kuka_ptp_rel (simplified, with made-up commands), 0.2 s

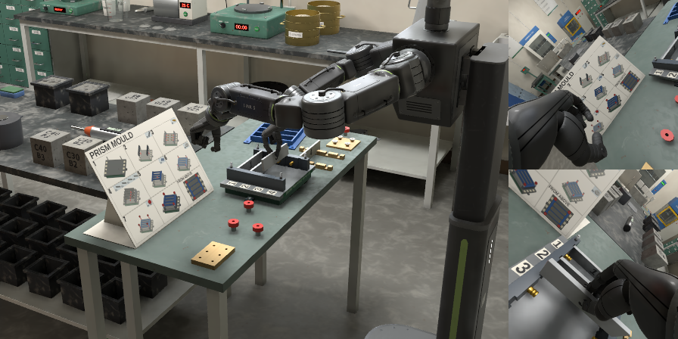R joints 68 17 -96 84 42 -69 79, 542 -1 920, -15 0 -99, 99 0 -15, 3, tips 13 30 104, 19 45 105, 5 45 105, -8 36 47, -18 35 42. L joints 72 79 -76 98 83 -49 5, 533 404 1081, 0 -1 -100, -97 26 0, 11, tips 14 -23 91, 14 -56 92, 6 -37 62, -8 -34 56, -18 -33 50. Torso joints 841. Base. Camera -427 1887 1815, 44 -80 -41, -88 -48 -1

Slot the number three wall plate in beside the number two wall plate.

R: PTP_REL {A1 -0.13, A2 -0.04, A3 -0.49, A4 -0.15, A5 -0.94, A6 0.47, A7 -0.27}
R: GRIP(0.0)
L: GRIP(11.2)
